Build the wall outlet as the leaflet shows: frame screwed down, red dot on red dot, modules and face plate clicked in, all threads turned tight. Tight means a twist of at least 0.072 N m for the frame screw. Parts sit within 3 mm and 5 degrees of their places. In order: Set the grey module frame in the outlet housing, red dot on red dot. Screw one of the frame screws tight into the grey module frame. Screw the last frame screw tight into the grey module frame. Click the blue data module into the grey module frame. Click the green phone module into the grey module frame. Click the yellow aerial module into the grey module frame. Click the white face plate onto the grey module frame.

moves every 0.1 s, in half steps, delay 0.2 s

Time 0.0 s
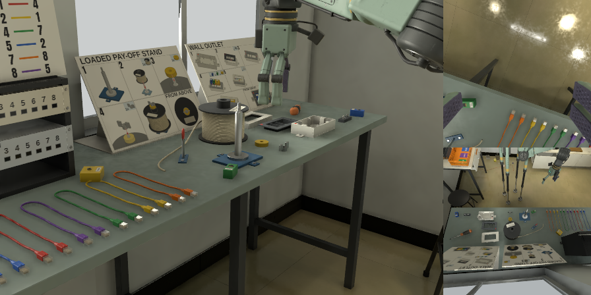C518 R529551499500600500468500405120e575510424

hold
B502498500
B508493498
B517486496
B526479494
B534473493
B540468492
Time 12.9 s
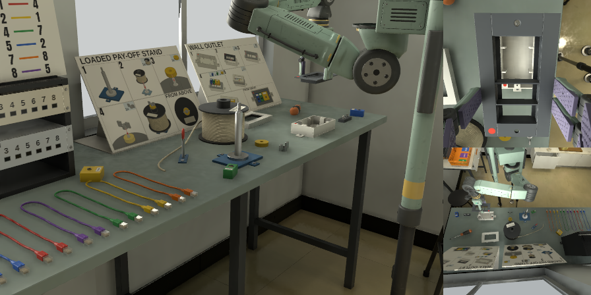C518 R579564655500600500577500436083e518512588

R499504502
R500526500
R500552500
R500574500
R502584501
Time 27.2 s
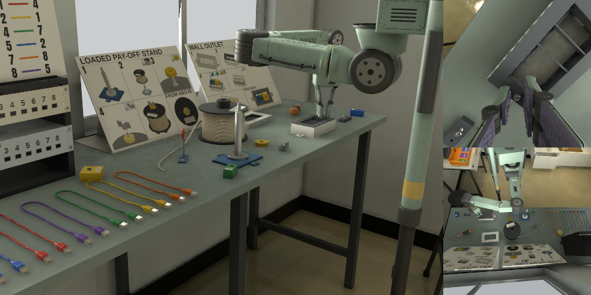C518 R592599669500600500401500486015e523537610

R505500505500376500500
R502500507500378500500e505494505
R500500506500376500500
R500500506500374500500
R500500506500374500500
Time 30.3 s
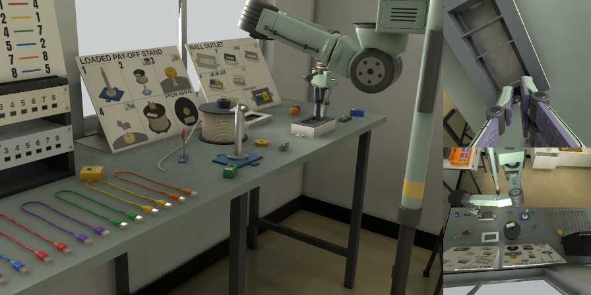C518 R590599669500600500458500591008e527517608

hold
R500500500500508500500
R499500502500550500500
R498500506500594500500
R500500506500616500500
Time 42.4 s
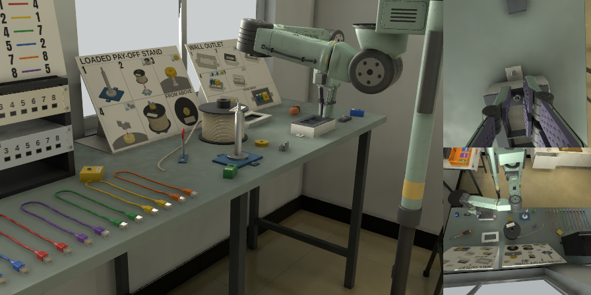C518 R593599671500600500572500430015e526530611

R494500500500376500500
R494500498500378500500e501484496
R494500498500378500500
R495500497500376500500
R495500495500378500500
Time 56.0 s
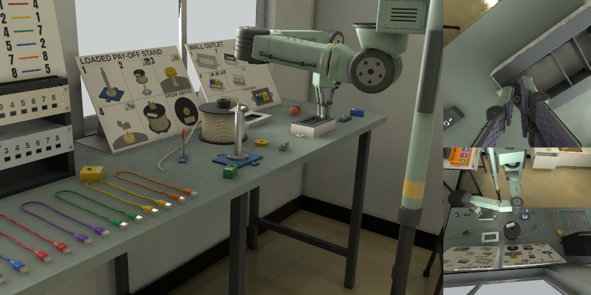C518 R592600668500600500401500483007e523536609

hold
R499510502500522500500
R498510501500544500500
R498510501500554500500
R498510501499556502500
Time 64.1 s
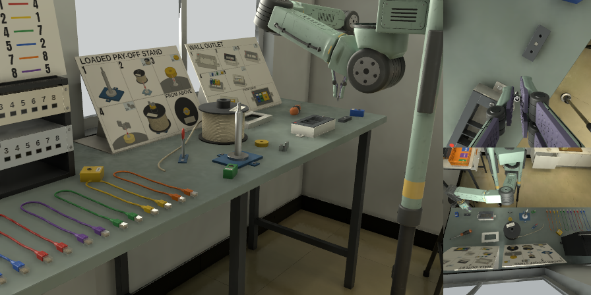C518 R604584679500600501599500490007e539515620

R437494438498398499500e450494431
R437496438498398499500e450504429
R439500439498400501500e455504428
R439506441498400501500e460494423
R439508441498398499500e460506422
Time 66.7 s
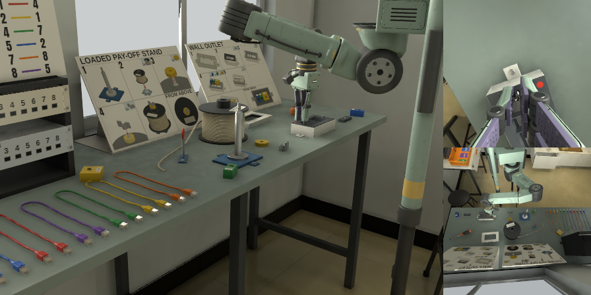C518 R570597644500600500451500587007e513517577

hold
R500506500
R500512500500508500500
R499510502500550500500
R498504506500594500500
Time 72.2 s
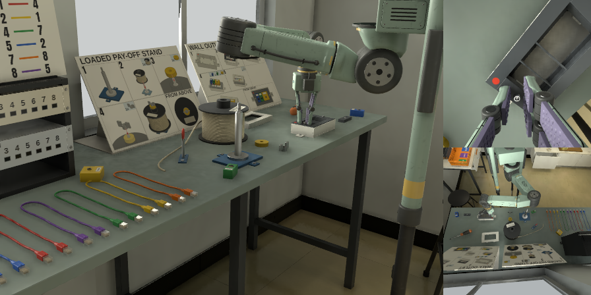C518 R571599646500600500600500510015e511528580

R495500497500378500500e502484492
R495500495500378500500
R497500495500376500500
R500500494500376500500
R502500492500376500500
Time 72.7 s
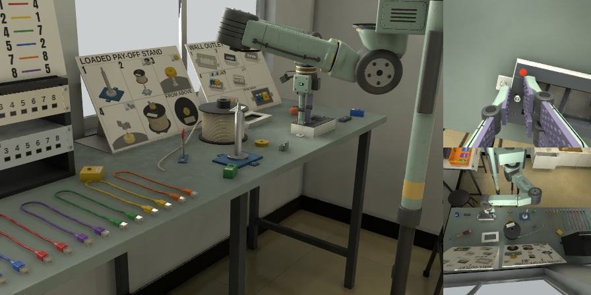C518 R569599645500600500536500593015e511523578

R502500494500384500500e503478495
R501500496500428500500
R501500498500470500500
R500500500
hold
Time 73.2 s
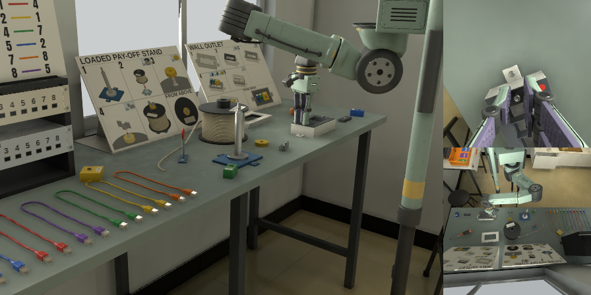C518 R570599644500600500450500587015e513516577

hold
hold
R500502500500500500484
hold
hold
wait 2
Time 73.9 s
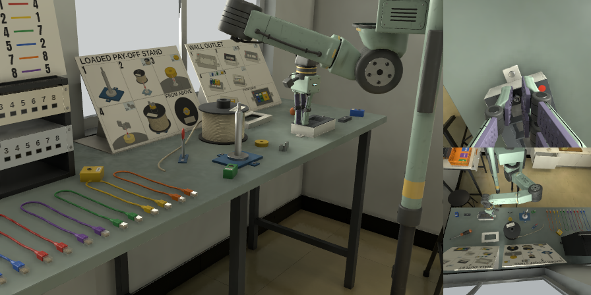C518 R570599644500600500449500586008e513516577

hold
hold
hold
R499500502500510500500
R499500504500550500500
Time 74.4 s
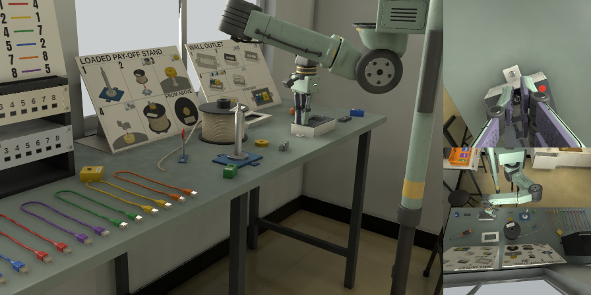C518 R570599644500600500449500586007e513516577

R498500506500594500500
R500500506500618500500
R500500506500624500500
R502500507500622500500
R504500507500622500500e494530507
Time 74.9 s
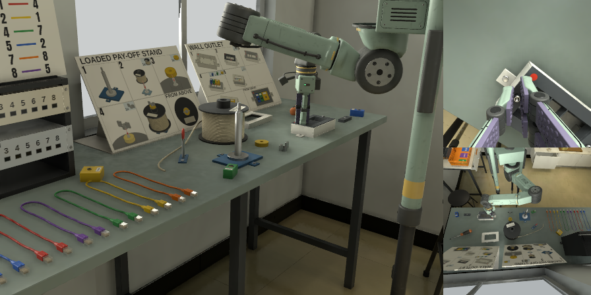C518 R570599645500600500526500597007e512521578

R505500505500626500500
R505500503500624500500
R505500503501622498500
R506500502501622498500
R506500500500624500500
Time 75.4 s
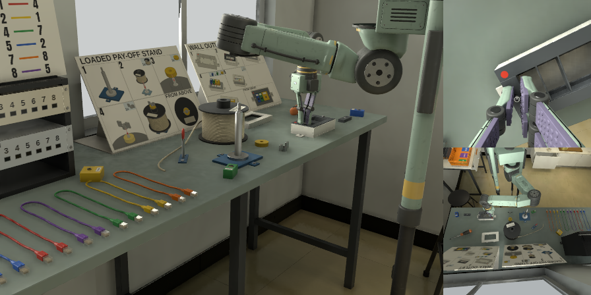C518 R571599646499600500595501531007e511526580

R507500498500624500500
R505500497500624500500
R505500497500624500500
R503500495500626500500
R502500494500624500500e497522497
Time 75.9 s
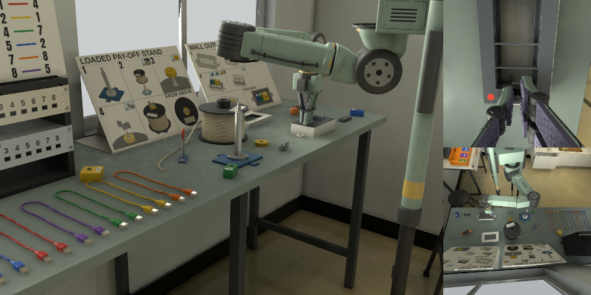C518 R572599646500600500570500428007e510530580

R502500494500622500500
R500500494500622500500
R497500495500624500500
R497500495499622502500
R495500497499620502500
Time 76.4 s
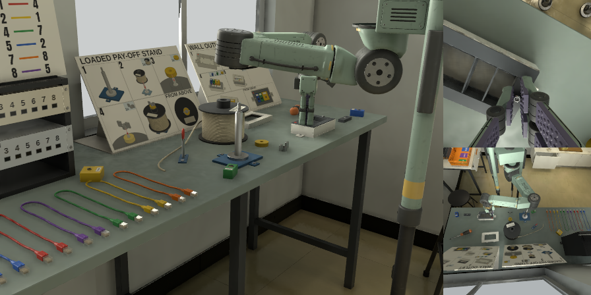C518 R572599644500600501465501406007e509535579

R495500497499624502500
R494500498500622500500e501516498
R494500500500622500500
R493500502500624500500
R493500502500616500500
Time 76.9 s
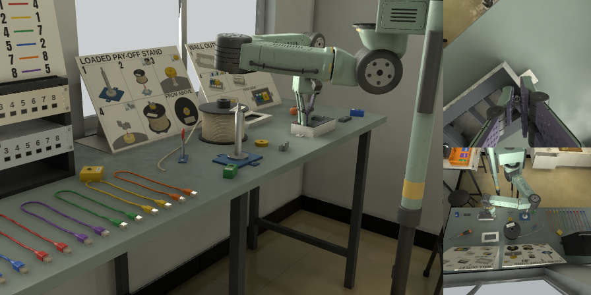C518 R571599643500600500401500489007e509538578

R497500503499576502500
R499500502499530502510
R500500500502504501508
hold
R500502500500500500500
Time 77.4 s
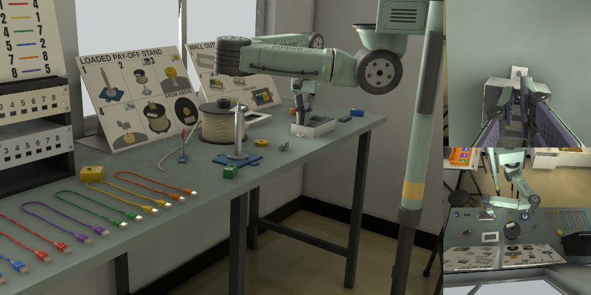C518 R570599644500600500415500553008e509540578

R500500500500492500500
R502498499500450500500
R504498499500406500500
R506498500500384500500e502494507
R508500500500378500500
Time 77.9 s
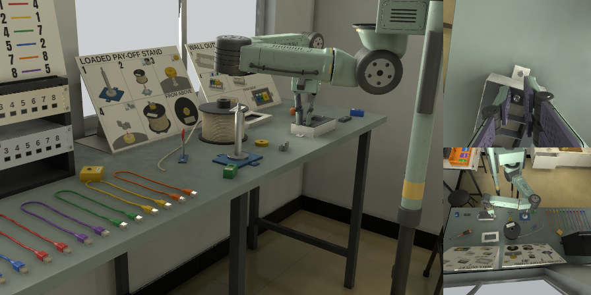C518 R570599644500600500405500531015e509539577

R508500502500374500500
R505500503500376500500
R503498503501378498500
R503498505501376498500
R502500507500376500500
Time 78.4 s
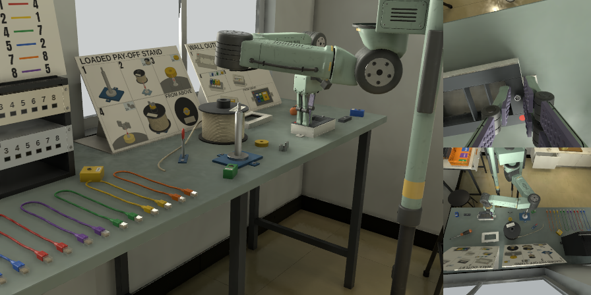C518 R572599644500600500429500429015e509536579

R502500507500374500500e502492507
R500500506500376500500
R498500506500378500500
R497500505500378500500
R495500505502376501500
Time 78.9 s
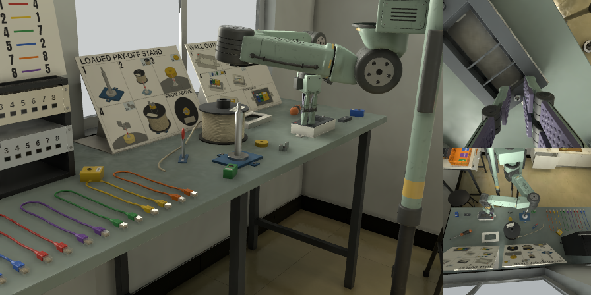C518 R572599646500600500533500405015e510533580

R495500503502378501500
R493500502500376500500
R493500502500378500500
R494500500500378500500e502484494
R495500497500376500500
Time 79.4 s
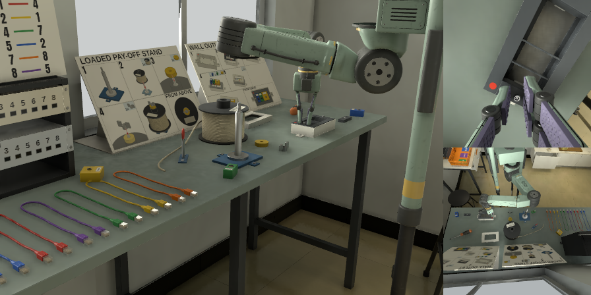C518 R571599647500600500599500488015e511528580

R495500497500378500500
R495500497502378501500
R495500495500378500500e502482492
R498500493500376500500
R500500494500378500500
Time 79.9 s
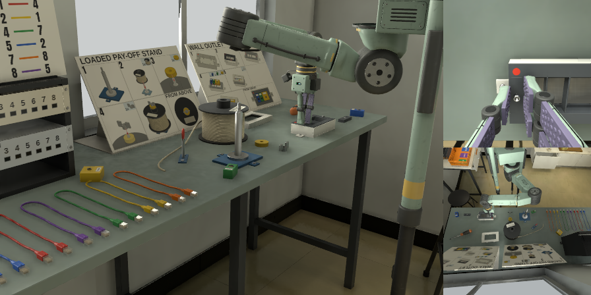C518 R570599646500600500545500589015e512521578

R502500494500378500500
R502498494500386500500
R501500496500428500500
R501500498500472500500
hold
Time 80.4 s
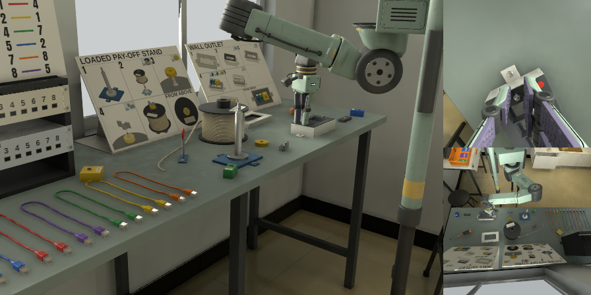C518 R570599644500600500454500589015e513516578

hold
R500502500
R500502500500500500484
R500502500
hold
hold
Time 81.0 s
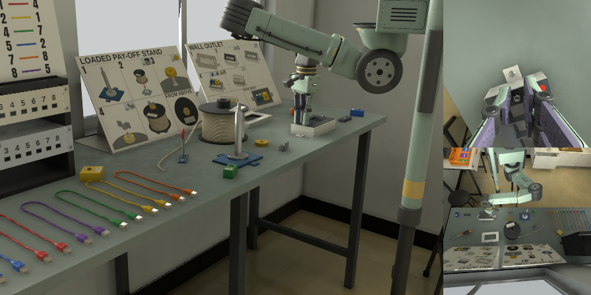C518 R570599644500600500450500586014e514515577

hold
hold
R499500502500508500500
R499500504500550500500
R498500506500594500500e490530499
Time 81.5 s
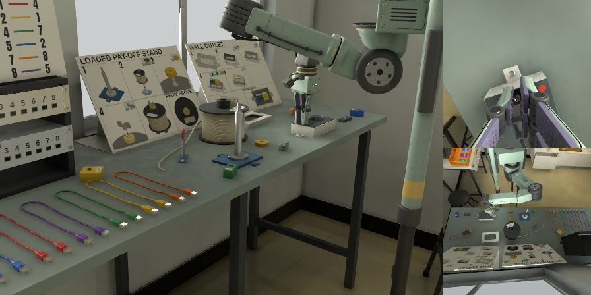C518 R570599644500600500450500586007e513515577

R500500506500618500500
R500500506500624500500
R502500507500624500500
R502500507501624498500
R505500505501622498500
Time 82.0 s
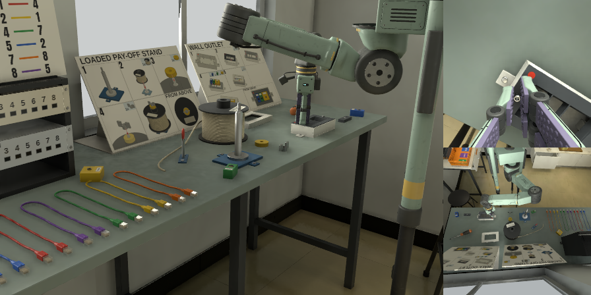C518 R570599645500600500525500597007e512521578

R505500505500622500500
R505500503500624500500
R506500502500622500500
R506500500501624498500
R506500500501624498500
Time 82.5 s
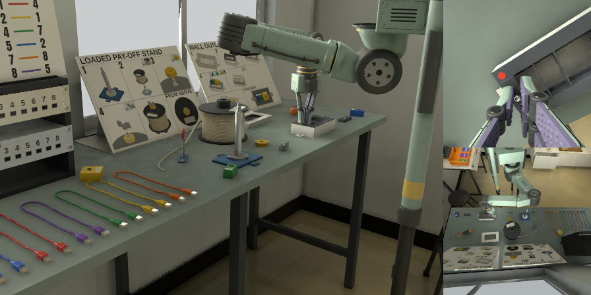C518 R571599646500600499598500520007e511526580

R507500498500622500500e496522501
R505500497500624500500
R503500497500624500500
R503500495500622500500
R502500494500624500500
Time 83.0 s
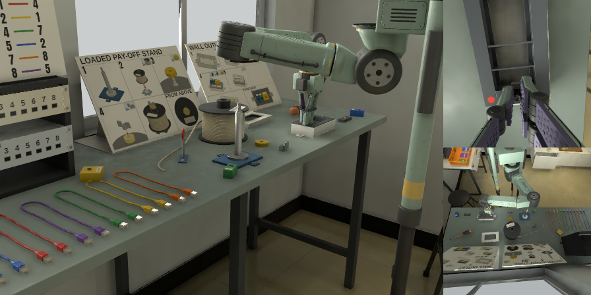C518 R572599646500600500560500420007e510531581

R500500494500624500500
R499500496500624500500
R497500495498622499500e495522495
R497500497498622499500
R495500497500624500500
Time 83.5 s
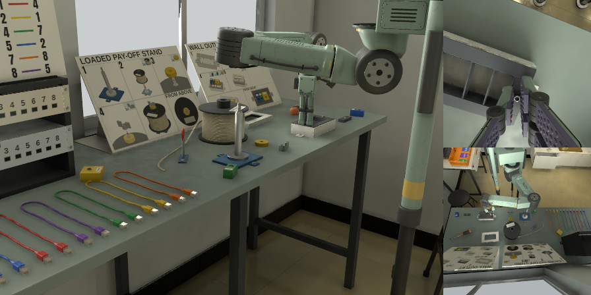C518 R572599644500600500455500410007e510534579

R494500498500626500500
R494500500500626500500
R494500500500626500500
R493500502500616500500
R498500501500572500500
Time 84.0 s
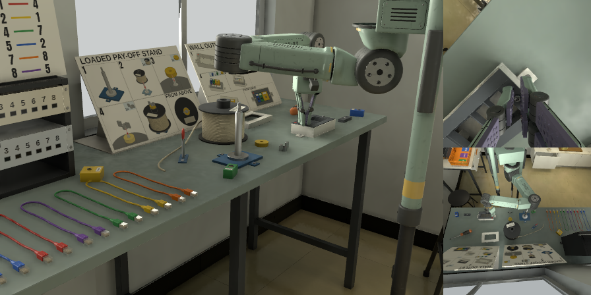C518 R571599643500600500400500500007e509538578

R499500502502528501510
R500500500502504501508
hold
hold
R500500500498492499500
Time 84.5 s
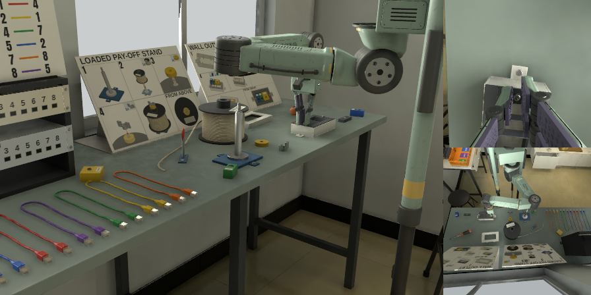C518 R570599644500600500415500553013e509539577

R502498499498450499500
R504498499500406500500e503492505
R506498500500382500500
R506498500500380500500
R506500502500376500500
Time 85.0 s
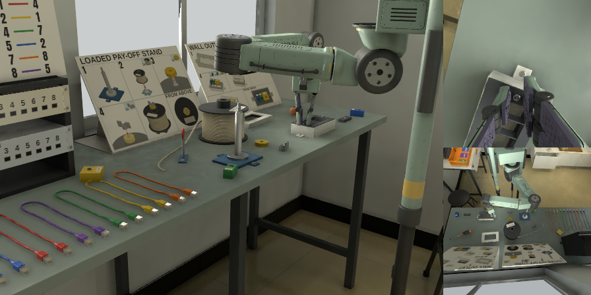C518 R571599644500600500402500520015e509538578

R508500502500374500500e502492507
R505500505500374500500e504494509
R503500505500378500500
R502500507500376500500
R502500507500376500500
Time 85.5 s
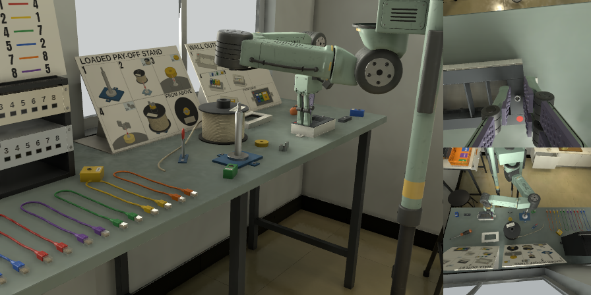C518 R572599644500600500438500422015e509535579

R500500506502378501500
R498500506502378501500
R497498505500376500500
R495498505501378498500e502488499
R493500502500378500500
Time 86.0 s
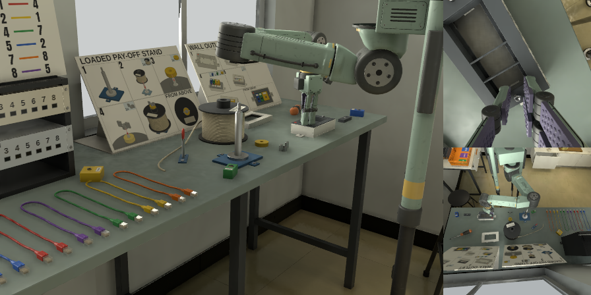C518 R572599646500600500544500410015e510530581

R493500502500380500500
R493500502500376500500
R494500500500376500500e502484494
R494500498502378501500
R495500497502376501500
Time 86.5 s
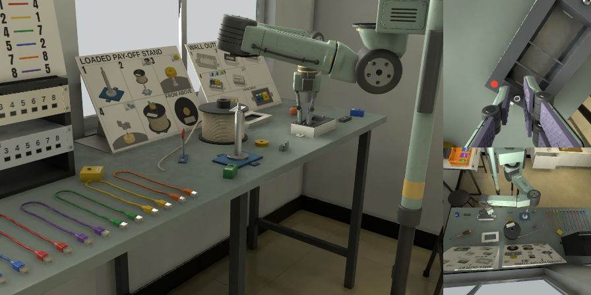C518 R571599647500600500600500499015e511526580

R495500495500378500500
R497500495500378500500
R498500493500376500500e503480495
R500500494500376500500
R500500494501376498500
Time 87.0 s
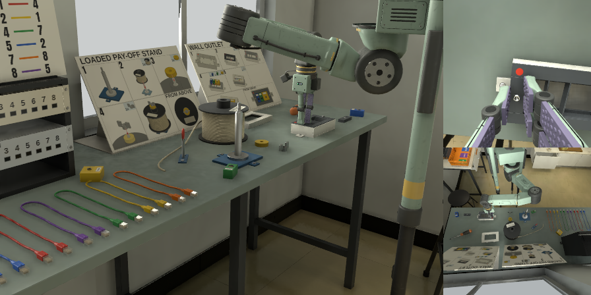C518 R570599646500600500545500589015e512520578

R502500494500384500500
R501500496500426500500
R501500498500470500500
hold
hold
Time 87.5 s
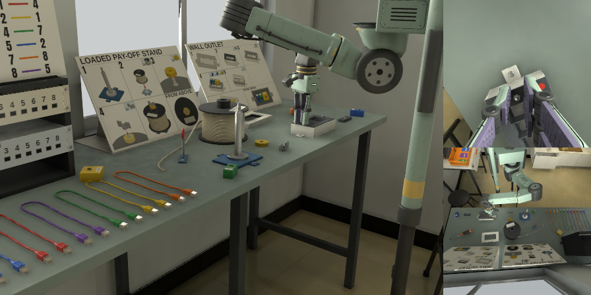C518 R570599644500600500452500588015e514514577

hold
R500502500500502500484
hold
hold
hold
hold
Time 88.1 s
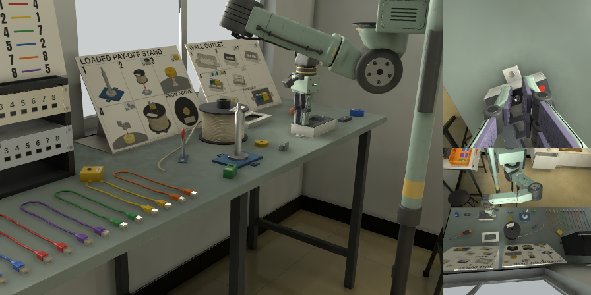C518 R570599644500600500450500587009e514514577

hold
R500500500500508500500
R499500504500548500500
R498500506500594500500
R500500506500620500500
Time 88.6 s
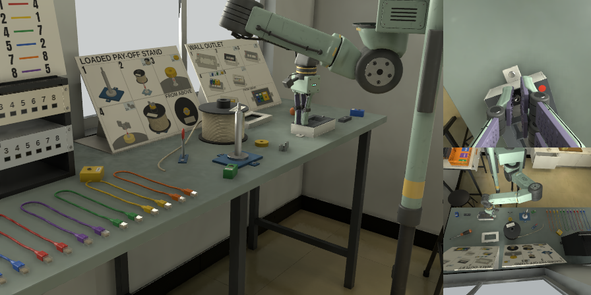C518 R570599644500600500452500588007e514514577

R502500507500622500500
R502500507500622500500e491534504
R505500505500620500500
R505500505500620500500
R505500503501624498500
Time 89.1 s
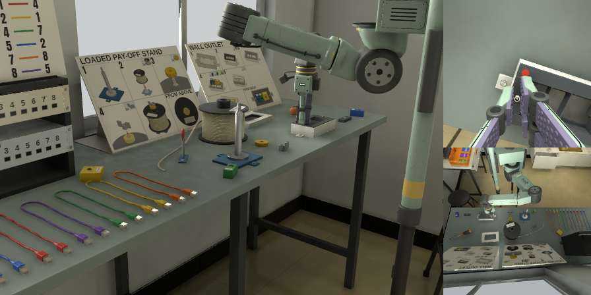C518 R570599646500600500556500583007e512522579

R506500502501626498500
R506500502500624500500
R506500500500624500500
R507500498500622500500
R505500497500622500500
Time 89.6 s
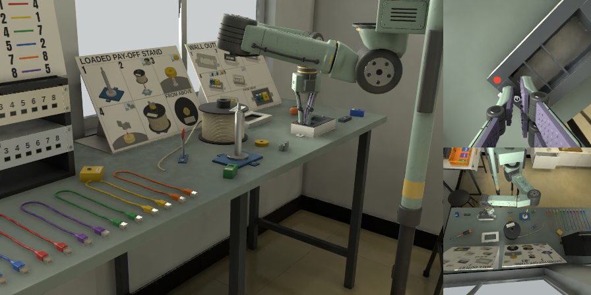C518 R571599646500600500599500486007e511527580

R505500495500624500500e498524501
R503500495500622500500
R502500494498624499500
R500500494498622499500
R500500494500622500500
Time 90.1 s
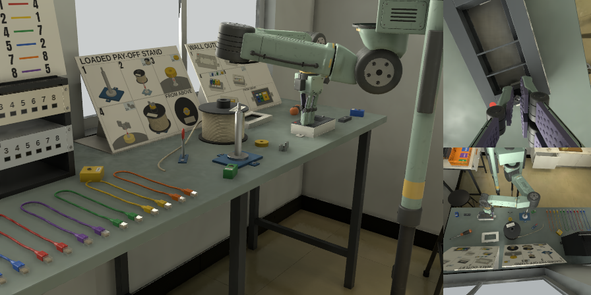C518 R573599645500600500531500405007e510532580

R497500495500622500500
R497500495500624500500
R495500497499624502500
R495500497499622502500
R494500498500624500500
